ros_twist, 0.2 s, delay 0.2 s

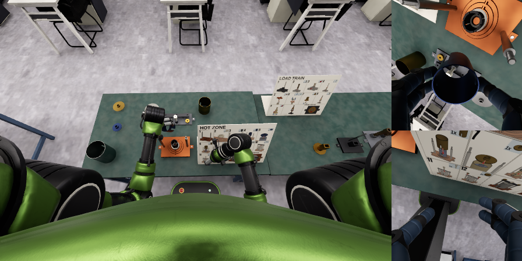R 268 -110 181, 0 0 -100, 35 -94 0, 68, tips 0 -43 145, 12 42 146, -12 41 146. L 460 172 205, 35 -27 -90, -28 88 -37, 57, tips 0 37 145, 12 -37 146, -12 -37 146. Base. Head 0 66. Camera 91 0 968, 41 0 -91, 0 -100 0

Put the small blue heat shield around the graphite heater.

right_twist: {linear: {x: 0.000, y: 0.000, z: 0.000}, angular: {x: 0.00, y: 0.00, z: 0.00}}
right_gripper: {position: 0.068}
right_thumb: {thumb_x: 0.000, thumb_y: 0.000, thumb_z: 0.000}
right_index: {index_x: 0.000, index_y: 0.000, index_z: 0.000}
right_middle: {middle_x: 0.000, middle_y: 0.000, middle_z: 0.000}
left_twist: {linear: {x: -0.054, y: -0.045, z: -0.001}, angular: {x: 0.44, y: 0.19, z: -0.98}}
left_gripper: {position: 0.042}
left_thumb: {thumb_x: 0.000, thumb_y: 0.000, thumb_z: 0.000}
left_index: {index_x: 0.000, index_y: 0.000, index_z: 0.000}
left_middle: {middle_x: 0.000, middle_y: 0.000, middle_z: 0.000}
cmd_vel: {linear: {x: 0.000, y: 0.000}, angular: {z: 0.00}}
head: {pan: 0.00, tilt: 0.00}
